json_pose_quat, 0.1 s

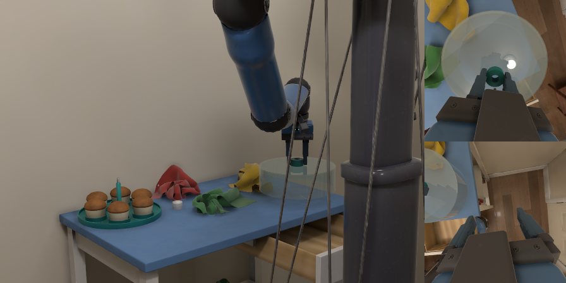R 327 -489 1003, 41 4 -91, 9 -100 0, 94. L 435 -255 947, 9 -8 -99, -64 -77 0, 39. Base. Camera -984 1012 1401, 81 -55 -20, -56 -83 -3
{"right": {"position": [0.327, -0.489, 1.003], "rotation": [0.011, -0.976, -0.043, -0.211], "gripper": 0.094}, "left": {"position": [0.435, -0.255, 0.947], "rotation": [0.022, 0.938, -0.341, 0.057], "gripper": 0.039}, "base": [0.000, 0.000, 0.000]}

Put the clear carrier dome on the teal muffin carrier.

{"right": {"position": [0.326, -0.489, 1.003]}, "left": {"position": [0.442, -0.242, 0.987], "rotation": [0.021, 0.941, -0.333, 0.057], "gripper": 0.000}}
